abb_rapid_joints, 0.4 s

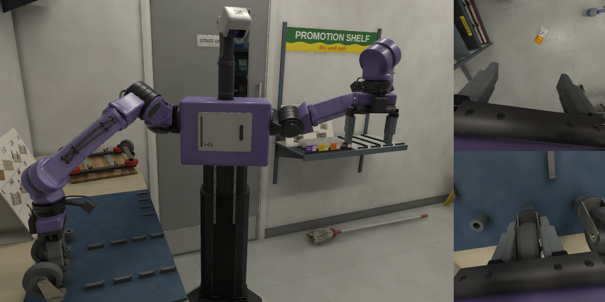R joints 116 -5 -35 67 59 -71 53, 603 -393 82, 0 0 -100, 92 38 0, 35. L joints 152 68 55 97 58 142 151, 438 391 357, 0 0 -100, 0 100 0, 94. Torso joints 777. Base. Camera 1266 27 550, -96 -2 -27, -2 100 2
T_ROB_R: MoveAbsJ [115.5,-5.1,-35.1,67.0,59.1,-71.4,52.7], vmax, fine, tool0;
T_ROB_R: g_MoveTo 34.9;
T_ROB_L: MoveAbsJ [151.5,68.1,54.6,97.3,57.7,142.4,150.8], vmax, fine, tool0;
T_ROB_L: g_MoveTo 94.0;
Set_torso [777.2];
Set_base [0.0,0.0,0.0];

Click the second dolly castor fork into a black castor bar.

T_ROB_R: MoveAbsJ [126.3,-5.6,-36.5,74.2,57.1,-76.3,52.0], vmax, fine, tool0;
T_ROB_R: g_MoveTo 0.0;
T_ROB_L: MoveAbsJ [151.6,68.1,54.6,97.4,57.7,142.5,150.8], vmax, fine, tool0;
Set_base [0.1,0.0,0.0];
